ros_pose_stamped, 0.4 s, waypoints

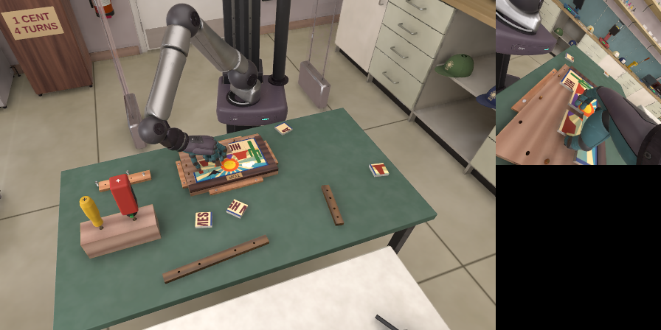R 442 -113 888, -6 17 -98, -30 94 18, 64, tips 15 5 124, 24 84 125, 7 83 125, -10 41 63, -22 39 56. Base. Camera 1212 -4 1675, -69 1 -73, 2 100 0
pose: {position: {x: 0.4421, y: -0.1130, z: 0.8882}, orientation: {x: 0.152, y: -0.984, z: -0.091, w: 0.015}}
gripper: {position: 0.0637}
thumb: {thumb_x: 0.0149, thumb_y: 0.0049, thumb_z: 0.1243}
index: {index_x: 0.0240, index_y: 0.0836, index_z: 0.1255}
middle: {middle_x: 0.0068, middle_y: 0.0834, middle_z: 0.1250}
ring: {ring_x: -0.0097, ring_y: 0.0413, ring_z: 0.0632}
little: {little_x: -0.0216, little_y: 0.0391, little_z: 0.0561}
base: {forward: 0.0000, left: 0.0000, turn_left: 0.000}

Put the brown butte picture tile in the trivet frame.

pose: {position: {x: 0.4377, y: -0.0976, z: 0.8877}, orientation: {x: 0.152, y: -0.984, z: -0.094, w: 0.016}}
gripper: {position: 0.0596}
thumb: {thumb_x: 0.0149, thumb_y: 0.0097, thumb_z: 0.1242}
index: {index_x: 0.0240, index_y: 0.0834, index_z: 0.1255}
middle: {middle_x: 0.0068, middle_y: 0.0836, middle_z: 0.1251}
ring: {ring_x: -0.0097, ring_y: 0.0413, ring_z: 0.0652}
little: {little_x: -0.0212, little_y: 0.0391, little_z: 0.0589}
